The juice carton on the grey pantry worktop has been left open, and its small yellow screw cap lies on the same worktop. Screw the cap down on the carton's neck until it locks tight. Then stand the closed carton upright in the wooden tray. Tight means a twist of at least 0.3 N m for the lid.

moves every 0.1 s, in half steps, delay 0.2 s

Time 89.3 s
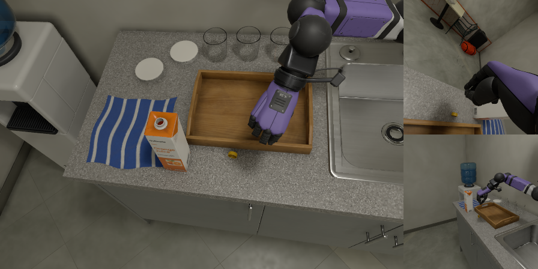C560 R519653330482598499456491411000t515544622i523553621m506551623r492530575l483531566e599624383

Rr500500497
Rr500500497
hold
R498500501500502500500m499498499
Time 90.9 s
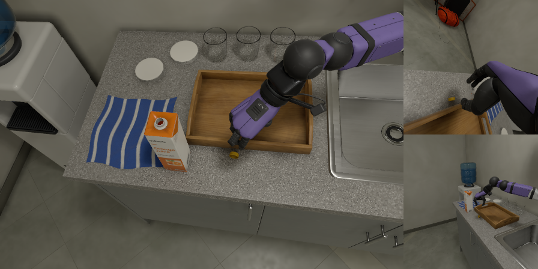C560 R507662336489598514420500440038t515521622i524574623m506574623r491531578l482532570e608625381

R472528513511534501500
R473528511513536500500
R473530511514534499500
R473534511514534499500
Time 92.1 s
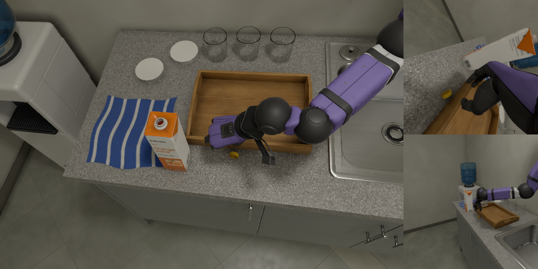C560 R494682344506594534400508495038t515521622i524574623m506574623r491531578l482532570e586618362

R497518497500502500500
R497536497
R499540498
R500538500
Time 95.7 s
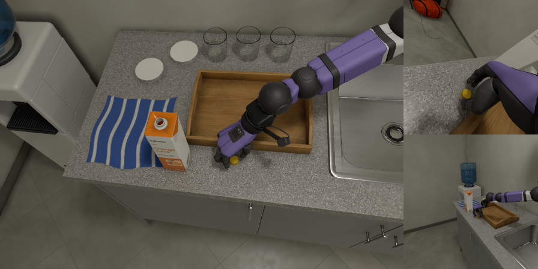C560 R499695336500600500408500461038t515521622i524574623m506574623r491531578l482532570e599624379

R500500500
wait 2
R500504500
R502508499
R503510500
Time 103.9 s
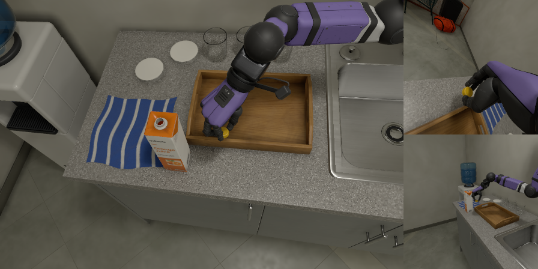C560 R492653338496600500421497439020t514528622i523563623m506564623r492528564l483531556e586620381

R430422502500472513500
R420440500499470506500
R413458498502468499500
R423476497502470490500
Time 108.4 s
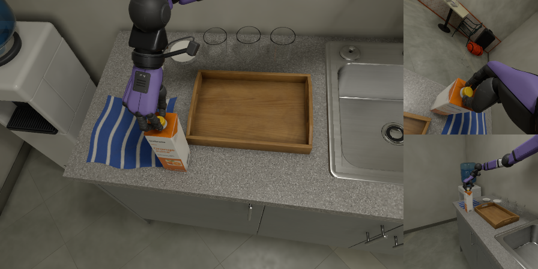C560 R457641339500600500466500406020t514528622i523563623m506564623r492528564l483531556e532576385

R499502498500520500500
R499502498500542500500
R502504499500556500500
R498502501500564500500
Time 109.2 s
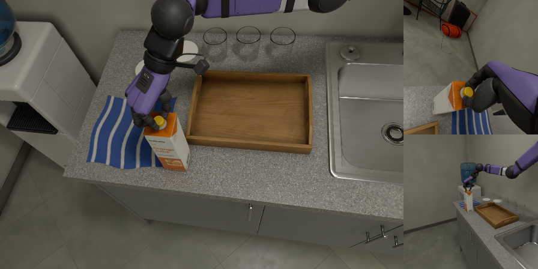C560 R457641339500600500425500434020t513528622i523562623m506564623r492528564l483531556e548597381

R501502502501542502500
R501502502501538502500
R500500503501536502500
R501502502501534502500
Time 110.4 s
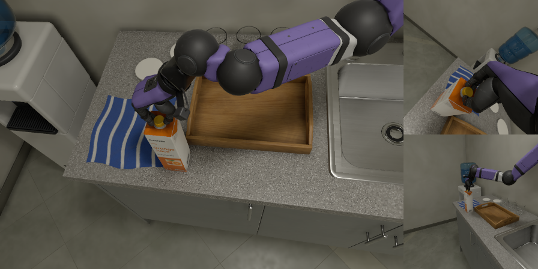C560 R456641340500600499404500526020t515528622i523562623m506564623r492529564l483531556e556597353

R504502505503556497500
R503500503504534499500
R501500502503514500500
hold
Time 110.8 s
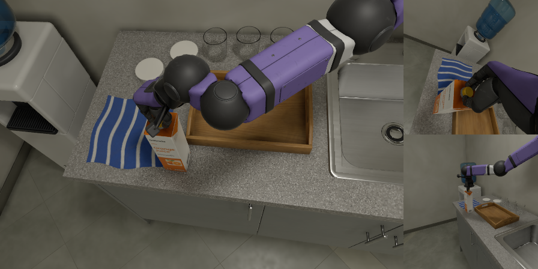C560 R457641340500600499423501564020t515528622i523562623m506564623r492529564l483531556e549584344

hold
Rt501510497m501495498
R501498502t500504499i500498500m500498500
R501496502t500499500i500501500m500501500r500501500
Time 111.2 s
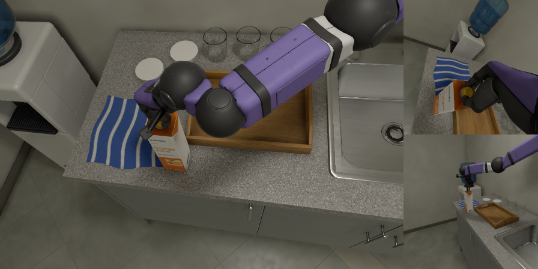C560 R457641340500600500427500569020t515528622i523562623m506564623r492529564l483531556e547581342

R500492500500498500500t500498500i500502500m499502500r500500501
R499482498498494501500t500497499i500503500m500503499r500499500
R499474498498486504500t500497500i500504500m500504500r500500499
R500472497499472508500t500492500i500513500m500510500r500500503l500499504
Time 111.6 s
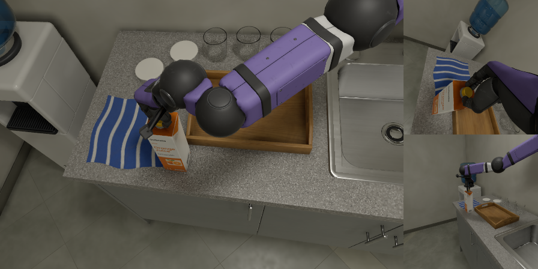C560 R457640340500600500427500568023t515526622i524564623m506565623r492529565l483531557e547581343

R503474495497460513500t500494500i500510500r500499506l500500505
R503478495497452515500m500506500r499501509l500501507
R502482496497448518500l500501505
R502486496494448518500r499503507l500501508
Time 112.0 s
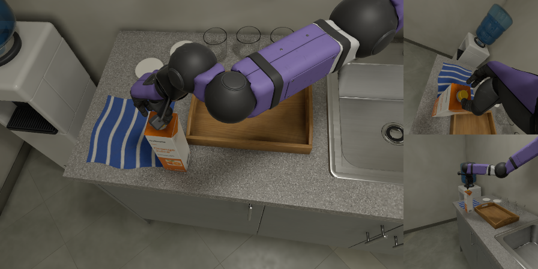C560 R457634339494600498415496553040t515520622i524575623m506574623r492529568l482530560e553591347

R502490496494454515500l500501506
R502492496496460514500l500500504
R501492494497464513500l500501502
R502494496497466513500l500501502
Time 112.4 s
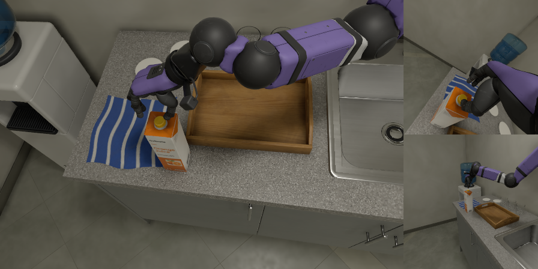C560 R457631338484598491403486519042t515519622i524576623m506576623r491531577l482532568e564606359

R502494493497466513500
R505498496496466511500l500500501
R503498495496466511500
R502500496496464511500
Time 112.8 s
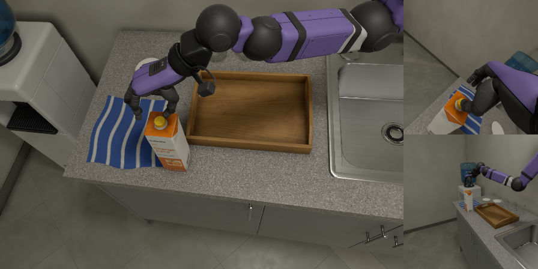C560 R456629337478597486403477494042t515518622i524576623m506576623r491532578l482532570e570612370

R501500494496462511500
R499500496496456514500
R499498493494446515500
R499498496493440513500
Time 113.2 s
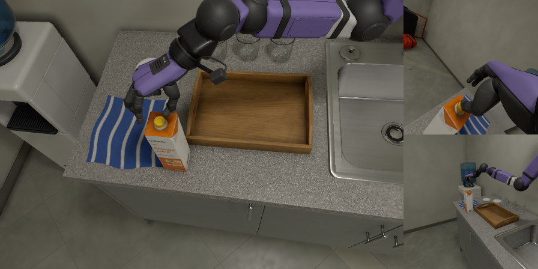C560 R457628336475594479410469469042t515518622i524576623m506576623r491532578l482532570e569613378

R499498496494440515500
R502498496494448512500
R502496496495462509500
R500496497495476507500
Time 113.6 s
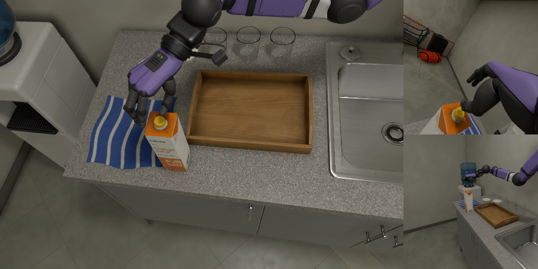C560 R457628334475590464438457434042t515518622i524576623m506576623r491532578l482532570e555603388

R502500499498488501500
hold
hold
R500500500499500498500
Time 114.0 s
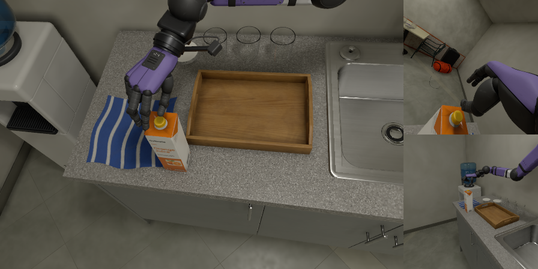C560 R457627333477588459451453427042t515518622i524576623m506576623r491532578l482532570e551599390

hold
hold
Rt502501501i500502500
Rt524513500i501517498m501509501r500501503l500500501
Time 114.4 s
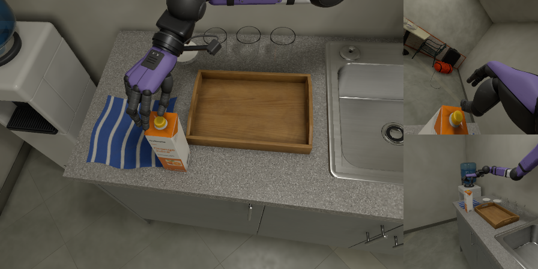C560 R457627333478588459450453427042t515518622i524576623m506576623r491532578l482532570e550599390

Rt546534490i502536492m500530500r497517526l499503509
Rt549553473i502550480m499550492r492561539l488530530
Rt526563459i502546471m498559476r492596516l480567525
Rt497554461m498539479r494588488l479577502
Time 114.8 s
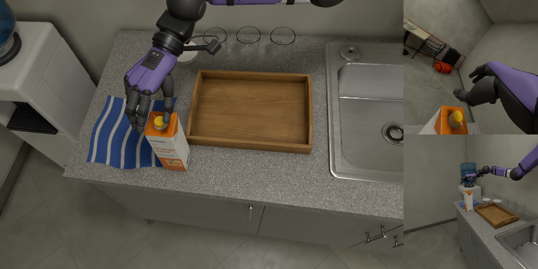C560 R457627333478588458450453427045t551539619i525602619m506596624r490540596l481534577e550599390

Rt484534476m499521483r499547480l488557482
Rt488515489m500508492r500515489l497523486
Rt496504497m500505494r500506494l501508493
R501512502t498502499m500502497r500505494l501504496
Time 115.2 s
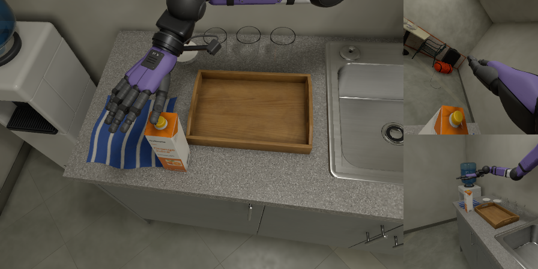C560 R457627333478588458450453427027t559601576i527640593m504646601r482636599l460615587e550599390

R501538502501500502500t498501500l500502497
R503566500t498500502l500502497
R502588499498498501500t499500500l500501499
R500596500
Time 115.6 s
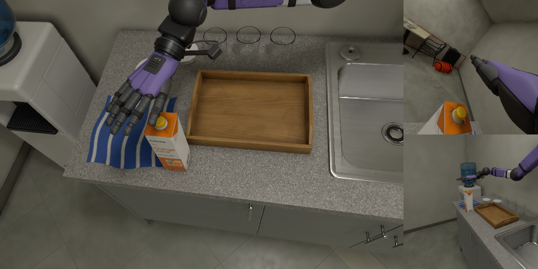C560 R457633333477588459451453427026t556604574i527640593m504649597r482641593l460619582e551600390

R500590500500498500500
R502574499
R500552500501500502500l500500499
R501536502501502502500
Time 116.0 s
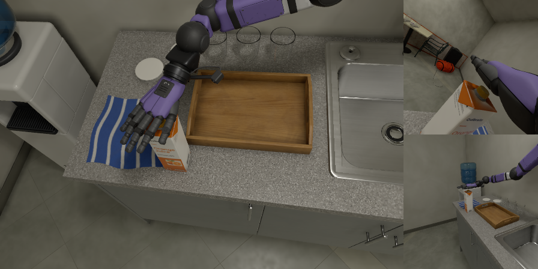C560 R457652333478588458452453426026t555604574i527640593m504649597r482641592l460620581e550598389

R503524503500506500500
R501516502500512500500
R501514502502524499500l500499500
R500514500500534497500
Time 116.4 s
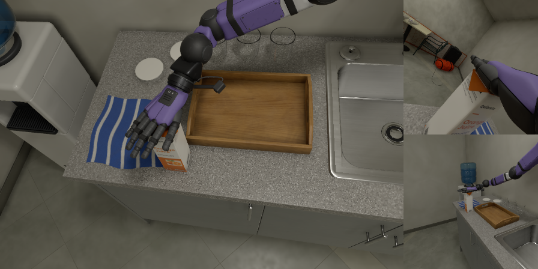C560 R457659333476588459450452428026t556604574i527640593m504649597r482641592l460621581e548597389

R498514501499548498500
R494514502497560500500
R497514503497566500500
R495512507497568500500
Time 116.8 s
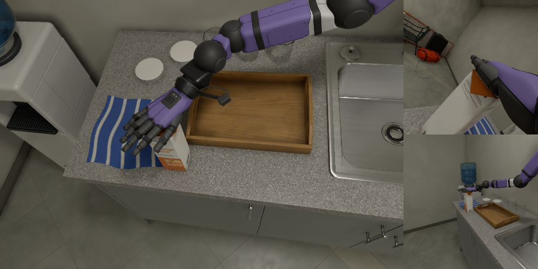C560 R455659334465588468431453445026t556604574i527640593m504649597r482641592l460620581e564610384

R496512508497566500500
R495512509497566500500
R496512511499566498500
R499514511499564498500
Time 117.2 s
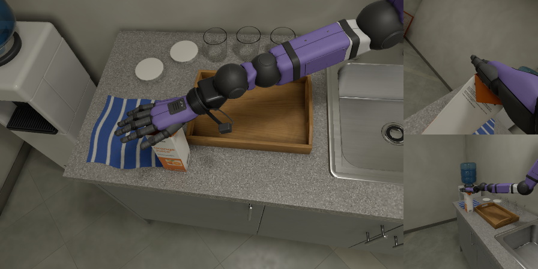C560 R453659336454588487414453483026t556604574i527640593m504649597r482641592l460620581e578617375

R499514511500560500500
R502514512500558500500
R503514510500550500500
R503514510500536500500
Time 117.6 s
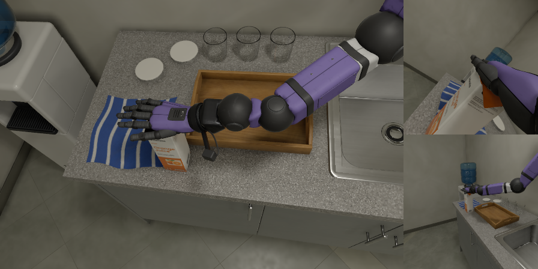C560 R451659338453588508415452523026t556604574i527640593m504649597r482641592l460620581e573612361

R506514511499526498500
R506514511499524498500
R503506507500516500500
R503496503
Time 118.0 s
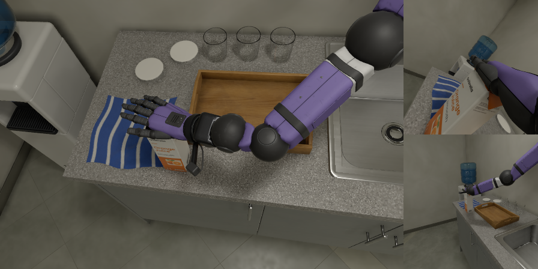C560 R451659340457588519424453544026t556604574i527640593m504649597r482641592l460620581e562600347

R501488504500498500500
R499482498498490501500
R497486497498478501500
R501492494498466501500
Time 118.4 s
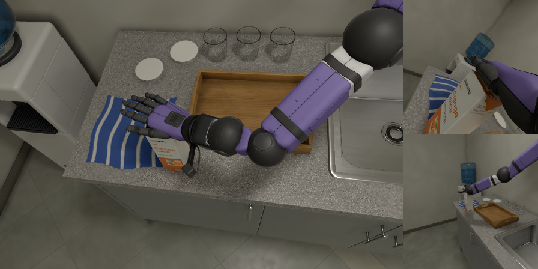C560 R451657340458588521425453546026t556604574i527640593m504649597r482641592l460620581e559595344

R503496495501458502500
R503498495501446502500
R502498490498438501500
R507498492498434501500
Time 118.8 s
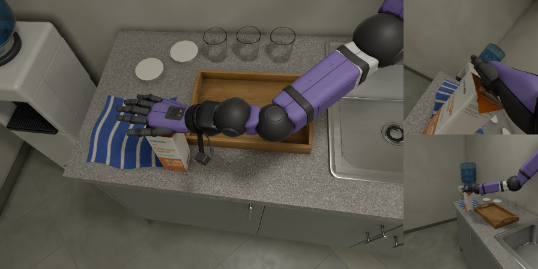C560 R451656338454588509415453524026t556604574i527640593m504649597r482641592l460620581e570609356

R508498491498434501500
R509500495498436501500
R509502492497436500500
R511502494497434500500
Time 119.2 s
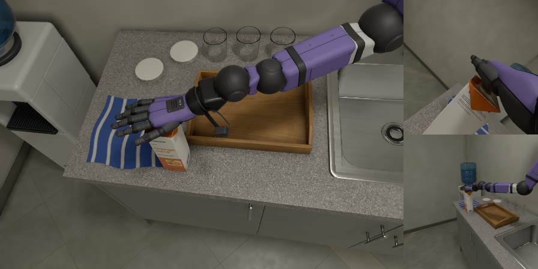C560 R453655336455588488414453482026t556604574i527640593m504650597r482641592l460620581e578617372

R510500497499432498500
R510500500499436498500
R508500501497448497500
R508504501497458497500
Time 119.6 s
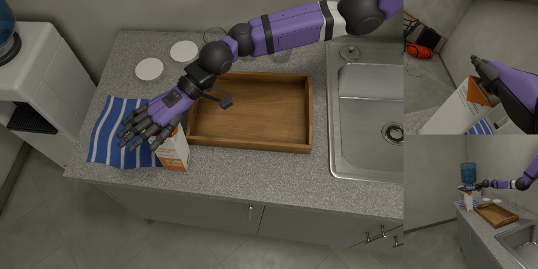C560 R455656333465588468432453443026t556604574i527640593m504650597r482641592l460620581e569613382

R506506501497464497500
R503508500497478497500
R504514502499494498500
R508522501499504498500
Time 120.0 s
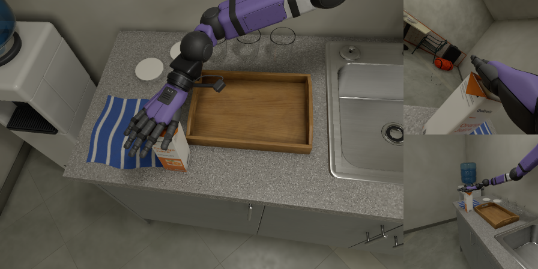C560 R457657333477588459452453426026t556604574i527640593m504650597r482641592l460620581e550599389

R504520502499510498500
R498516501502520499500
R501520502500530497500
R504522502499536498500
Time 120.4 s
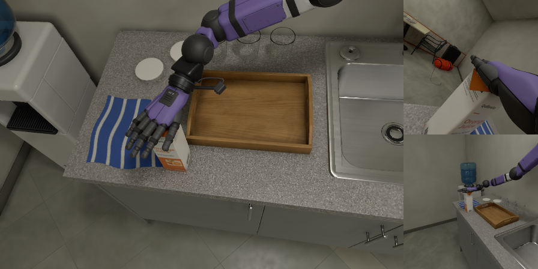C560 R457659334474588461447453430026t556604574i527640593m504650597r482641592l460620581e553602388

R503524503499540498500
R503530503497550497500
R502538506496560498500
R508544509496562498500
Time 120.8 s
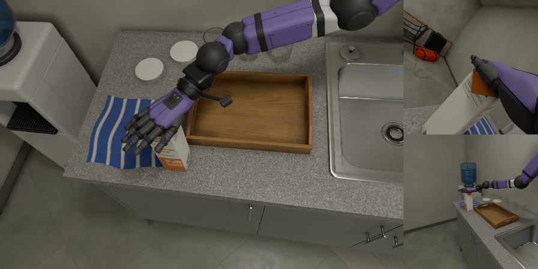C560 R455659334464588469431453445026t556604574i527640593m504650597r482641592l460620581e565611384

R509550511497554497500
R513552513497540497500
hold
hold
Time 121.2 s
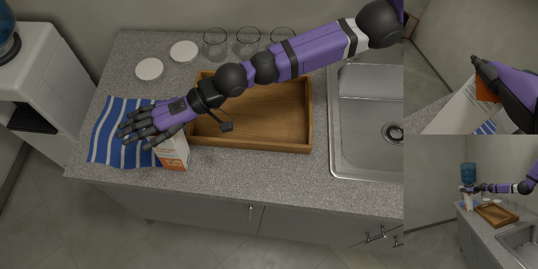C560 R453659335454588485416452476026t556604574i527640593m504650597r482641592l460620581e578617376

hold
R518552509495502497500
hold
hold
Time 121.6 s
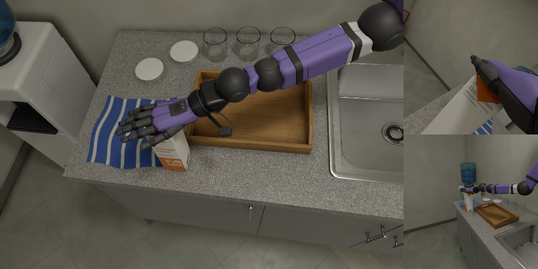C560 R453660335454588487414452480026t556604574i527640593m504650597r482641592l460620581e579618374

R519554511496506498500
R519558511496512498500
R518558509496514498500
R517558512496518498500
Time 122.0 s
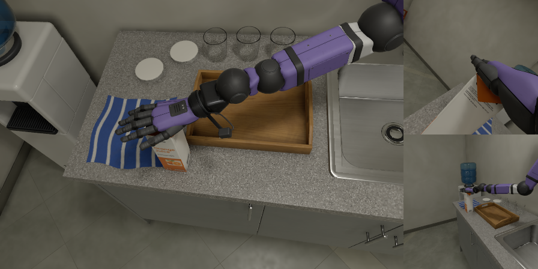C560 R453660335454588489414452483026t556604574i527640593m504650597r482641592l460620581e579618373

R517558512496524498500
R516558513496530498500
R517558515496532498500
R517558515496532498500
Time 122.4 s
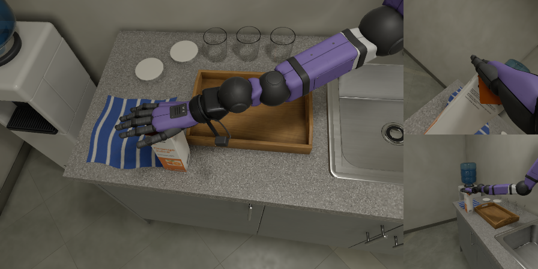C560 R452660336452588495412452496026t556604574i527640593m504650597r482641592l460620581e579617370

R517558517497534500500
R517560517497534500500
R518560516499528498500
R521558516499522498500
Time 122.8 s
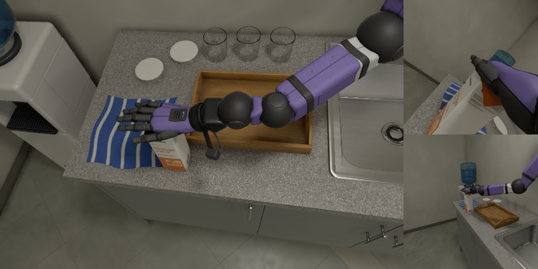C560 R452660337452588505414452516026t556604574i527640593m504650597r482641592l460620581e575614363

hold
hold
hold
hold
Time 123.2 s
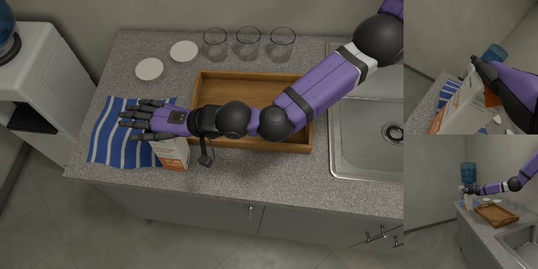C560 R452660338454588510415453526026t556604574i527640593m504650597r482641592l460620581e571610357

R520556515500510503500
R517554515500514503500
R517554515498516501500
R518554516498518501500
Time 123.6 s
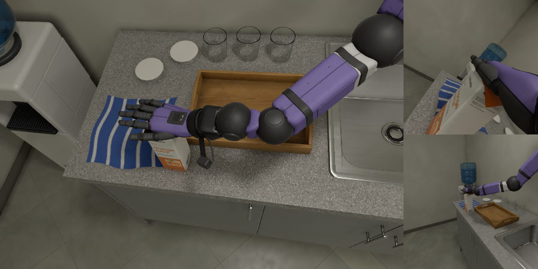C560 R451660338454588511417453528026t556604574i527640593m504650597r482641592l460620581e570609356

R518554516500524500500
R519554518500528500500
R521554516500522500500
R525554521500514500500
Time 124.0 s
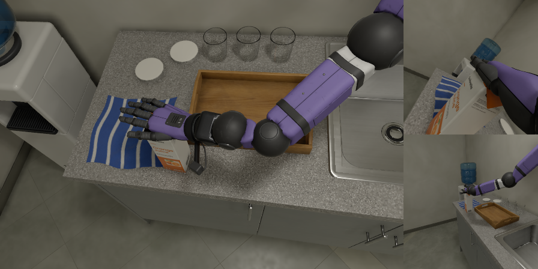C560 R451660338456588517421453539026t556604574i527640593m504650597r482641592l460620581e565603350

R529552523500508500500e463450470
R507504502500500500500e501502502
Re518532516
hold
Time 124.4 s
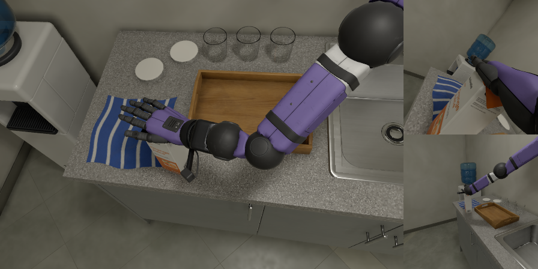C560 R450659337458588521424453545026t556604574i527640593m504650597r482641592l460620581e556589341

R503506503
hold
hold
R504502505498498501500
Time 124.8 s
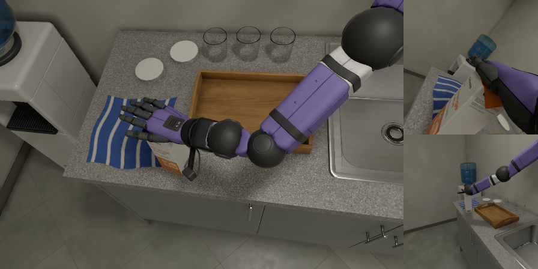C560 R451659338457588520424453545026t556604574i527640593m504650597r482641592l460620581e558594343

R507496505498494501500
R505494503500482500500
R502492496500472503500
R505494496500464503500
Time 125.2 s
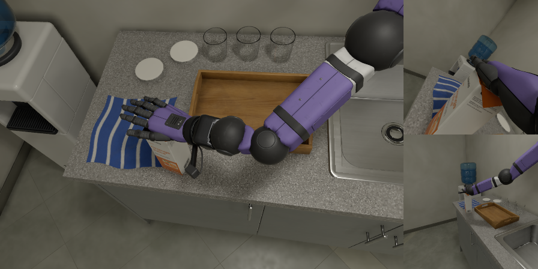C560 R451658338456588518422453542026t556604574i527640593m504650597r482641592l460620581e561598346

R504496492498450501500
R504498492500436500500
R507498492501432502500
R508498491500432503500
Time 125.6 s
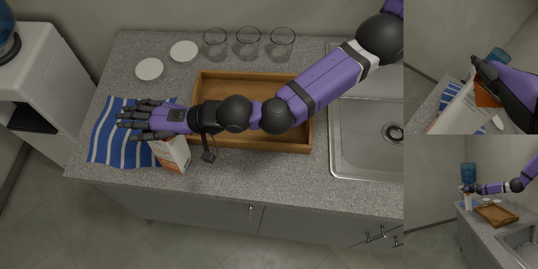C560 R452657336453588503413453515026t556604574i527640593m504650597r482641592l460620581e573611359

R509502492498434501500
R507506497497444500500
R507510497497454500500
R506516498497470500500
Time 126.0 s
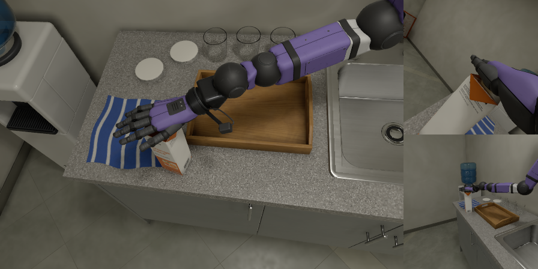C560 R453657334456588482417453472026t556604574i527640593m504650597r482641592l460620581e578617374

R504520502
R506522501
R510530502
R512538506
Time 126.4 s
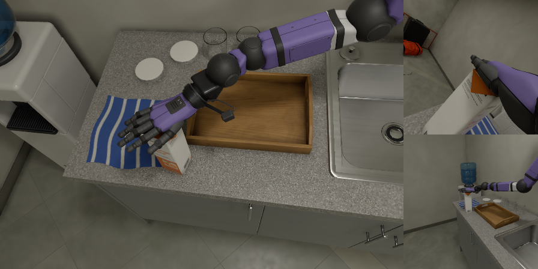C560 R454659333459588474423452458026t556604574i527640593m504650597r482641592l460620581e574616379

R517548505
R521556506
R523564507
R523566507
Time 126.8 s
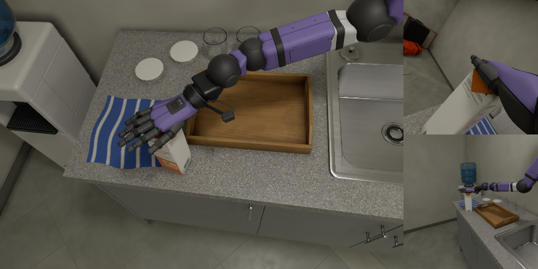C560 R454659333458587475424451458026t556604574i527640593m504650597r482641592l460620581e574616379

hold
hold
R522564505495504494500
R521562504493510495500
